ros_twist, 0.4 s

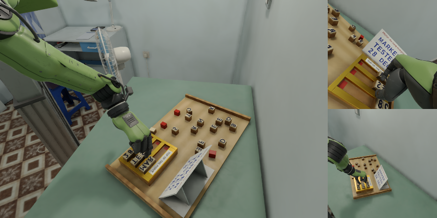R 148 -554 887, -13 -13 -98, 31 -95 8, 16, tips 15 26 124, 15 68 125, 7 45 64, -10 43 56. Base. Camera 46 -919 1361, 37 67 -64, 84 -54 -8

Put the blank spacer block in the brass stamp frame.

twist: {linear: {x: 0.078, y: 0.066, z: 0.067}, angular: {x: -0.12, y: 0.31, z: 0.48}}
gripper: {position: 0.018}
thumb: {thumb_x: 0.000, thumb_y: 0.000, thumb_z: 0.000}
index: {index_x: 0.000, index_y: 0.000, index_z: 0.000}
middle: {middle_x: -0.003, middle_y: 0.001, middle_z: 0.008}
ring: {ring_x: 0.000, ring_y: -0.003, ring_z: 0.016}
cmd_vel: {linear: {x: 0.000, y: 0.000}, angular: {z: 0.000}}
